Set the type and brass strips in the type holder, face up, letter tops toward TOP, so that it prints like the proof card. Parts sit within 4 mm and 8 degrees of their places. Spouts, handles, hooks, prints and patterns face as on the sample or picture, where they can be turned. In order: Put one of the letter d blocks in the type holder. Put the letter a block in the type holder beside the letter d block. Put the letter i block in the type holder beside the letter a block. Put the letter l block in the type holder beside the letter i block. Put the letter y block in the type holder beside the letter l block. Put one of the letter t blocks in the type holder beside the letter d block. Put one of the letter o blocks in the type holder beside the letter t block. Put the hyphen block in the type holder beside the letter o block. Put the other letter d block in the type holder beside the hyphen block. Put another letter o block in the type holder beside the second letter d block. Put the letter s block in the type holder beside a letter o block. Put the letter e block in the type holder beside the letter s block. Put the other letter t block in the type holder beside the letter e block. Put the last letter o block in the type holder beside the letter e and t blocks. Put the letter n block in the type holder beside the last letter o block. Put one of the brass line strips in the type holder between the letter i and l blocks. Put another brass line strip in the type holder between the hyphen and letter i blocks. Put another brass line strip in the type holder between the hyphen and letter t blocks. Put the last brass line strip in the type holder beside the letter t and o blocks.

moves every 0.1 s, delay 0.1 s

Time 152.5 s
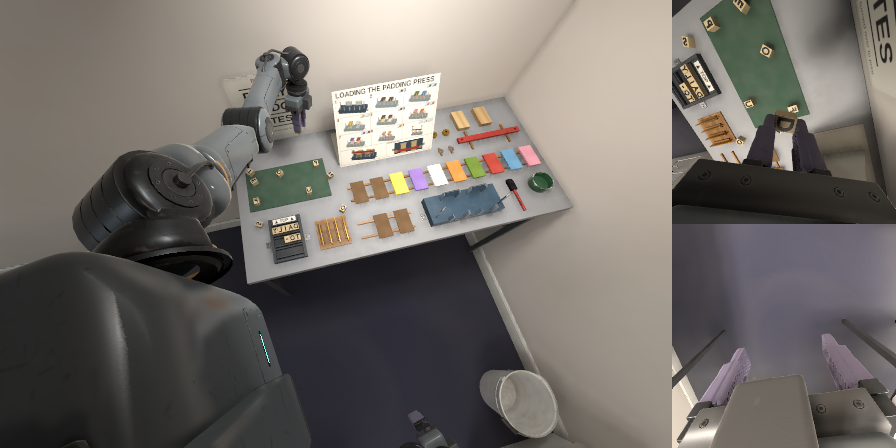C568 R553703181500600500540500409094e480650138 L466693413495597477536523591025e451620347 E566569

L488544455503536499500e490547455
L487544450503540499500e486552440
L487540447504542499500e478546434
R500500500 L487534447504542498500e467535435
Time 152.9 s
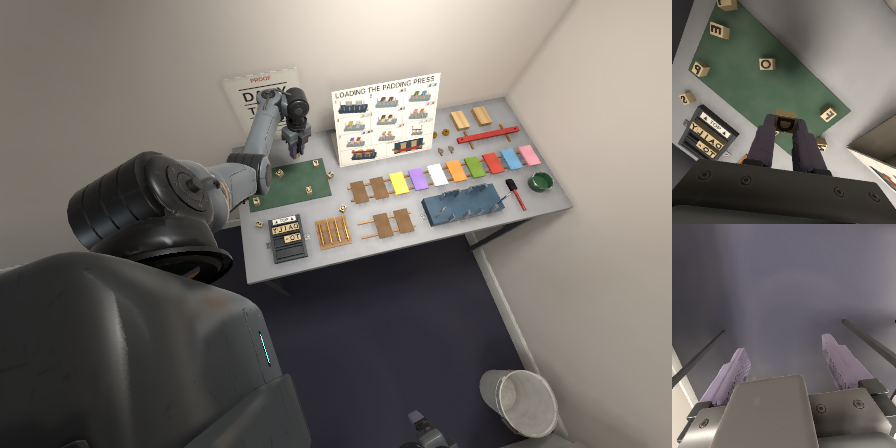C568 R553703181500600500540500409094e480650138 L461711395486598488577518561025e446640327 E566569

L487527449503542497500e457523440
L488522450503542496500e445508451
L489518449502543495500e434494461
L489514448501543495500
